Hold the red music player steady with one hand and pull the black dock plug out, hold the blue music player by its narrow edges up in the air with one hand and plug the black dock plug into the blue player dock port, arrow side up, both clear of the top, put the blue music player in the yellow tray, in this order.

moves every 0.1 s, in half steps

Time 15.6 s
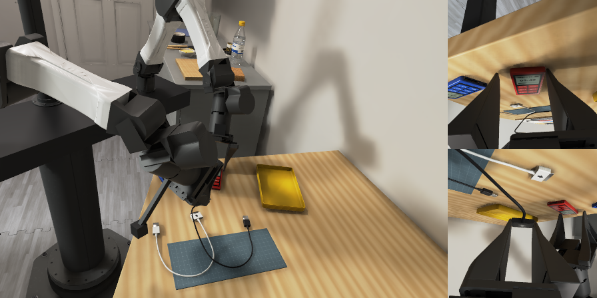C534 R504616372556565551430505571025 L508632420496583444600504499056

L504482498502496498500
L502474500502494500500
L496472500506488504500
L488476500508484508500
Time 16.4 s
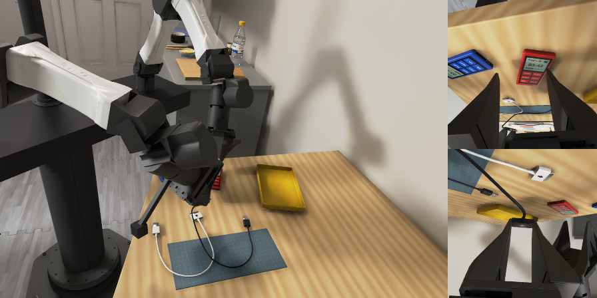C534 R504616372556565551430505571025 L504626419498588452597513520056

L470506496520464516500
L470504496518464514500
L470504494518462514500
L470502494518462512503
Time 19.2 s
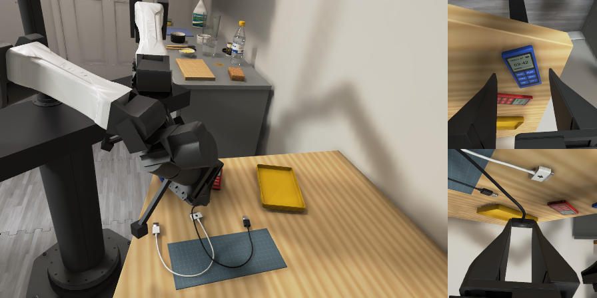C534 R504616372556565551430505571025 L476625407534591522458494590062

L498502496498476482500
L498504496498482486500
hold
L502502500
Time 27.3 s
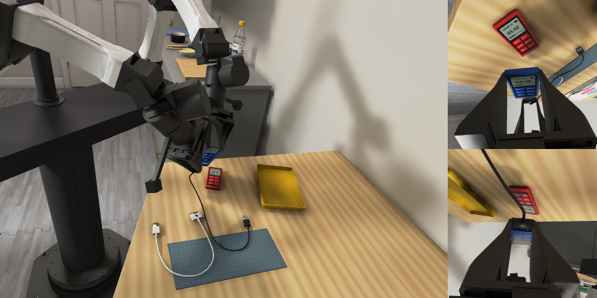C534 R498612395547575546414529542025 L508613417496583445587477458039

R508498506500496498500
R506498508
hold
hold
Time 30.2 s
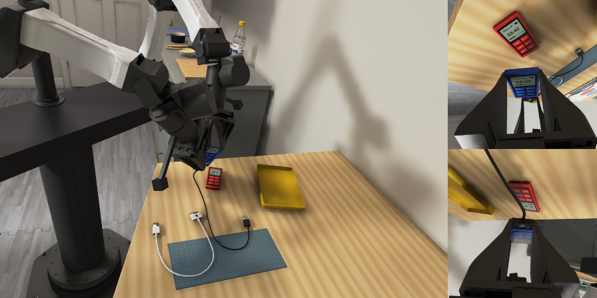C534 R500612398546575548413528540025 L508613417495583445587477457039

R516480544516486488500 L484482456480512504500
R518476556520484486500 L478476446474514506500
R522468570524480482500 L472468432468520508500
R524460584528474478500 L468460418460524508500
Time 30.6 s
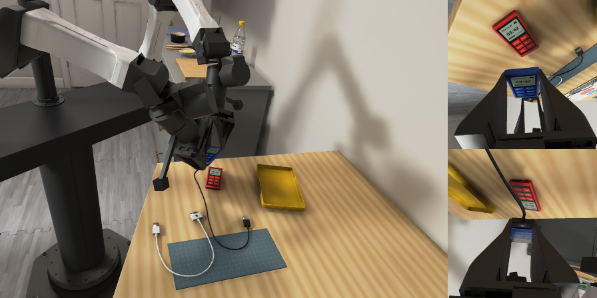C534 R500612399546574549413528540025 L507613417495583444587477457039

R528452594532470476500 L462452408454528510500
R528444602536468474500 L456446398450530510500
R531442604536466472500 L453444396448532510500
R531440606538466472500 L453442392446534512500
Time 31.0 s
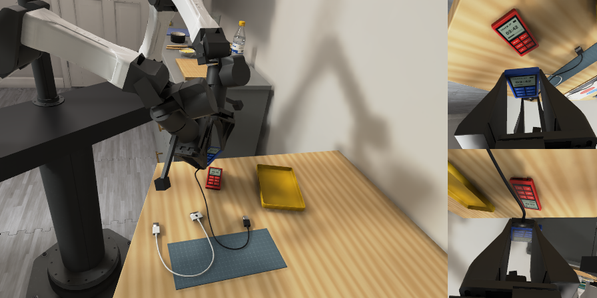C534 R501612401547573551413529539025 L507613416494582443587476456039

R531438606 L453442392
hold
L453442394
hold
R531442604 L456444398446532510500
R526450590532470474500 L460452410454528510500
R524460574526476478500 L468462426464522508500
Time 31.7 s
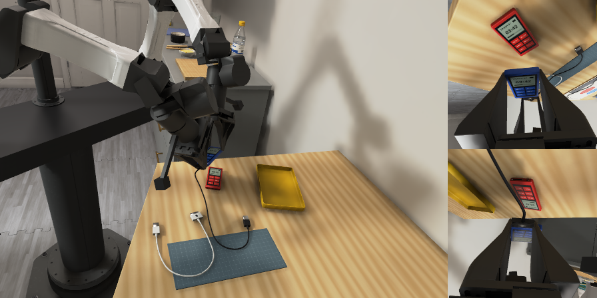C534 R501611400546573550413529539025 L507613416494582444587477456039

R518472554518484484500 L478472448474516506500
R514482532510490490500 L490482466482510502500
R508492510504496494500 L498492482490504500500
R502498496500500498500 L504500498498500498500
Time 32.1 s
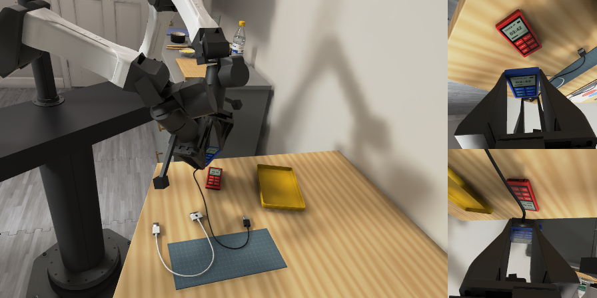C534 R500613400546575548413528540025 L506614417495584446588478457039

R502502492498502500500 L506500504500498498500
R502500492 L508498502500500498500
R506494502500498496500 L500496492496502500500
R508490514504496494500 L496492484492504500500
R510490512504496494500 L496492482492504500500
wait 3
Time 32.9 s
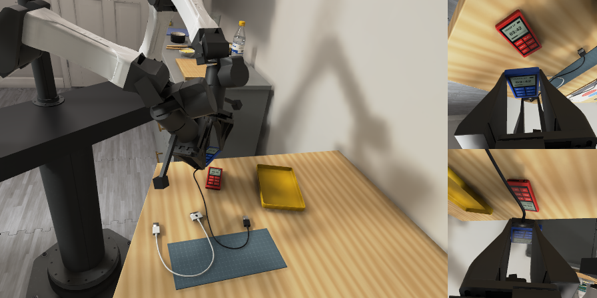C534 R500613399546575548413528540025 L507614417495584446588478457039

R508490512504496496521
hold
R508492512
hold
R502496506
R502492504
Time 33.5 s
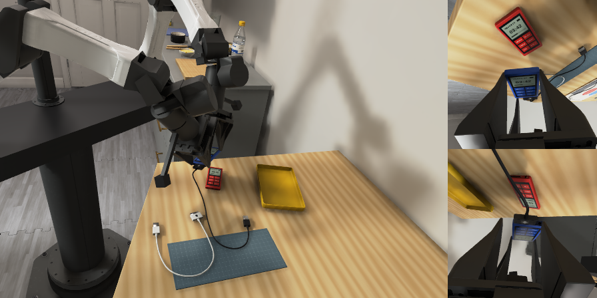C534 R500612400546574549413528540046 L506614417494584445587478457039

R498484500
R492476492502498496500
R486466478500502496500 L504494490
R480464460500506496500 L508494490496500500500
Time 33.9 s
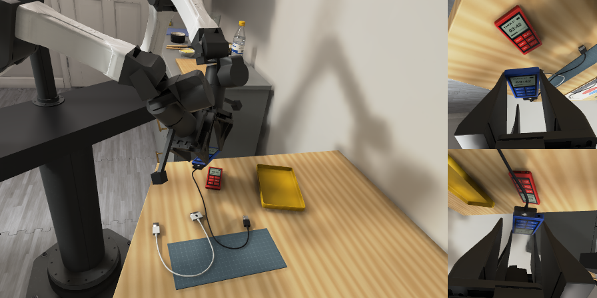C534 R499608397548573548414529541046 L507613417494583445587477457039

R474464440498512496500 L518496488496494502500
R468468426496516494500 L530498488498486506500
R462472416494518494500 L544502490500478508500
R460476414494520492500 L558504490502472510500
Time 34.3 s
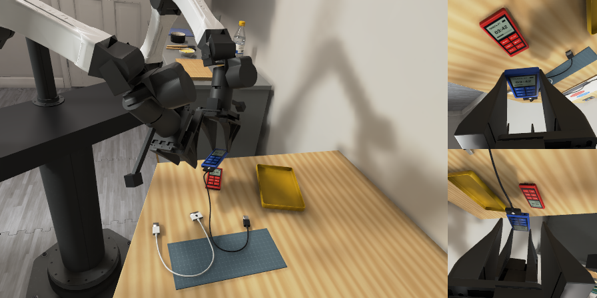C534 R492602383554573541419532549046 L513613415497583444592480466039

R458480420494520494500 L570506494504466512500
R460482430494518494500 L576508498504464512500
R468488448496514496500 L576510502502462514500
R484492472 L574512504502460514500
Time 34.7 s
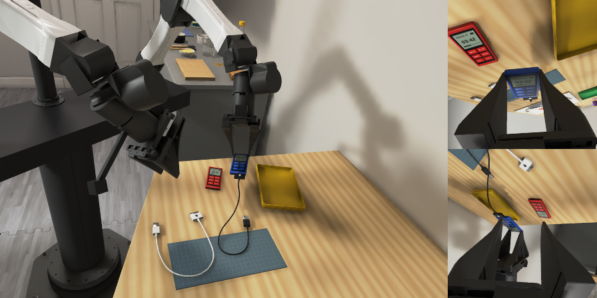C534 R485600372560573534425536556046 L527614414503584446599488488039

L574514508502460512500
L574518514502460512500
R500496498 L570520516502462512500
L568520518502462514500
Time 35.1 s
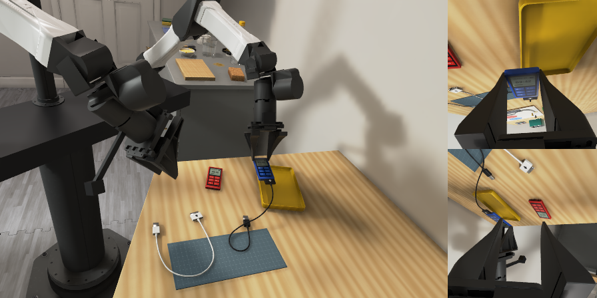C534 R485600371560573533426536556046 L541618416510585449599496513039

L560520520500464512500
L552524520500468510500
L540524518500474508500
L528524514500482506500
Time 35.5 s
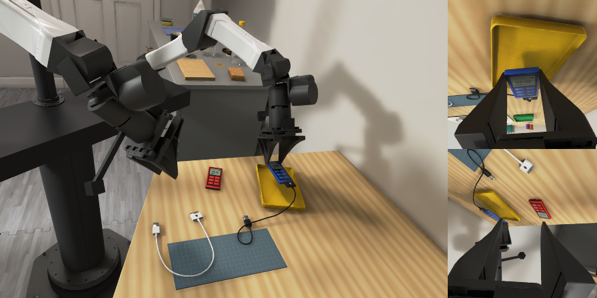C534 R485600371560573533426536556046 L550622419514586451595502531039

L518518510500488504500
L508512504
hold
hold
L504506500500498498500
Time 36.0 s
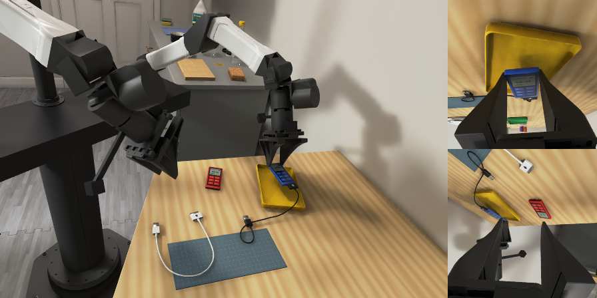C534 R485600371560573533426536556046 L551623420515586451594503534039

L504510500
L504518500
L504522498
L504526498498498496500
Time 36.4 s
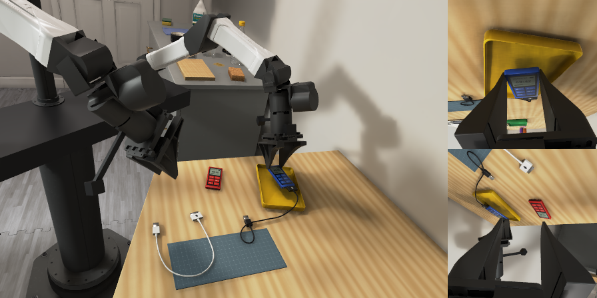C534 R485600371560573533426536556046 L551626420515586452594503534039

L504528500
L504524500500498498500
L504514498
L504516500
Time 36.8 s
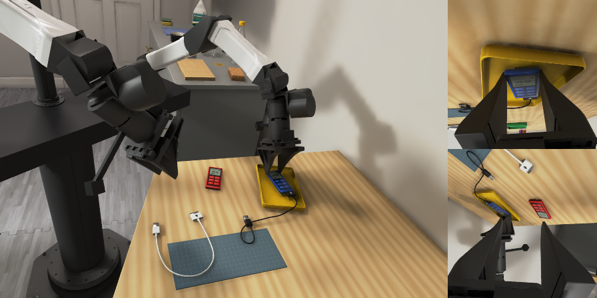C534 R485600371560573533426536556046 L552630421517586451594502535039

L500516500
hold
hold
L500502500500500500515
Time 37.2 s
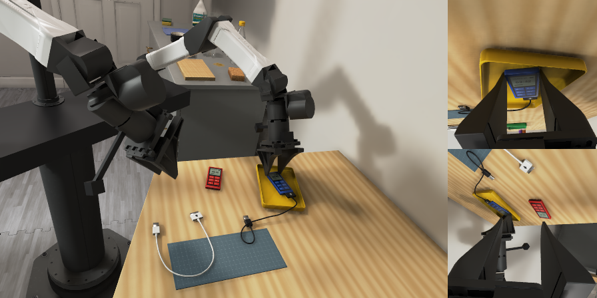C534 R485600371560573533426536556046 L551632420517586451594502535039

L500498500
L498496500
L498496502
L500492502
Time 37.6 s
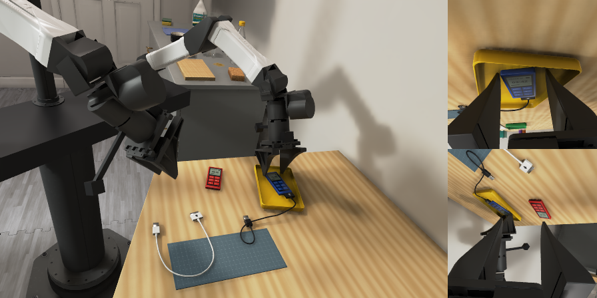C534 R485600371560573533426536556046 L552631420517586451594502535054

L500486500
L500478500
L498468502
L490454506
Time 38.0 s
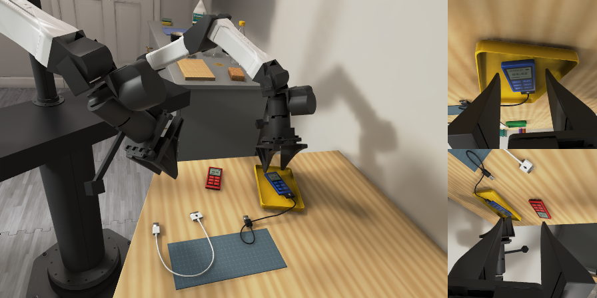C534 R485600371560573533426536556046 L551627421517586451594502535054

L484444514
L472436526
L458434536
L446436546
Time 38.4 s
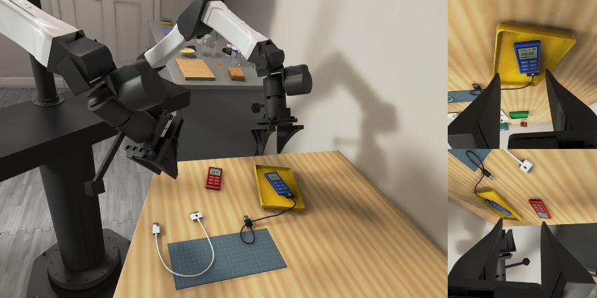C534 R485600371560573533426536556046 L547617425517585451594501535054

L440444552
L442454550
L450464542
L468478526
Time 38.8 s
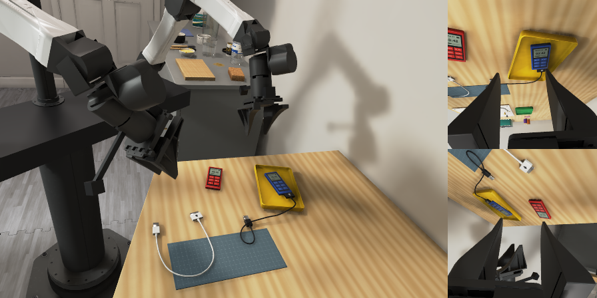C534 R485600371560573533426536556046 L535607435517586452594502535054

hold
hold
hold
hold
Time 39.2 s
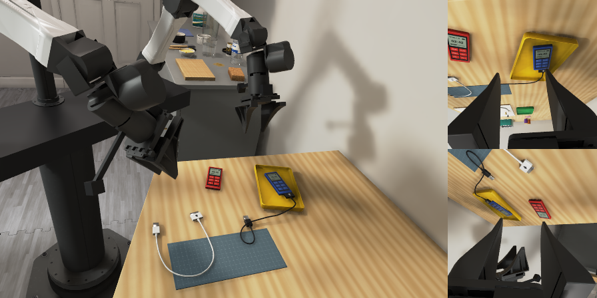C534 R485600371560573533426536556046 L534607435517586452593502535054

hold
hold
hold
hold
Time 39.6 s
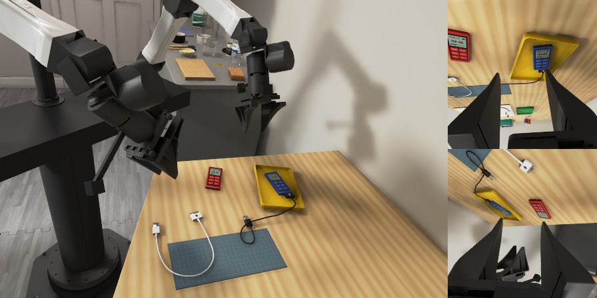C534 R485600371560573533426536556046 L534607435517586452593502535054

done
